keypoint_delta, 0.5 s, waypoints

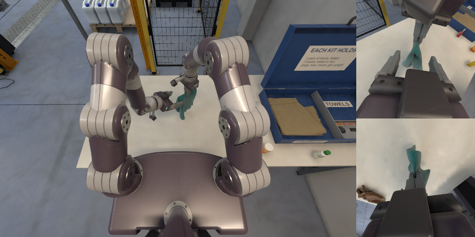R 54 640 505, -1 100 4, 65 4 -76, 6. L -16 625 449, 65 53 55, 64 1 -77, 78. Base. Head 0 62. Camera 1662, 0 88 47, 100 0 0

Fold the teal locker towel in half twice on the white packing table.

R500500500503500496498500503 L528527522494499506504498495
